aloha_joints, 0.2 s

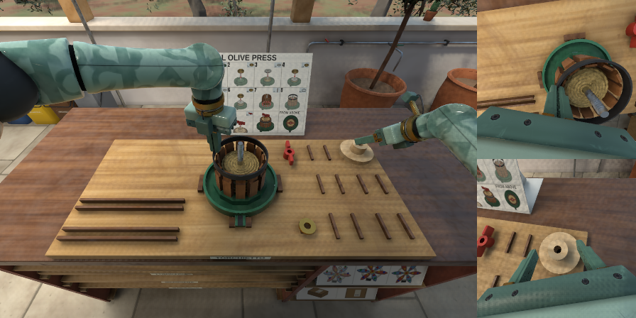R joints 45 50 -28 74 88 -70 -1, 624 -422 114, 60 25 -77, 38 -92 0, 75. L joints 105 16 -107 79 129 -92 68, 525 61 172, 0 -2 -100, -34 -94 2, 2. Torso joints 357. Base. Head 0 48. Camera 139 0 552, 67 0 -74, 0 -100 0
[1.829, 0.274, -1.860, 1.381, 2.257, -1.602, 1.186, 0.02, 0.792, 0.873, -0.484, 1.296, 1.544, -1.230, -0.019, 0.68, 0.357, 0.000, 0.000, 0.000, -0.001, 0.837]

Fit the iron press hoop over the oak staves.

[1.828, 0.276, -1.857, 1.381, 2.260, -1.601, 1.183, 0.00, 0.788, 0.859, -0.487, 1.278, 1.532, -1.214, -0.035, 0.68, 0.357, 0.000, 0.000, 0.000, 0.000, 0.837]
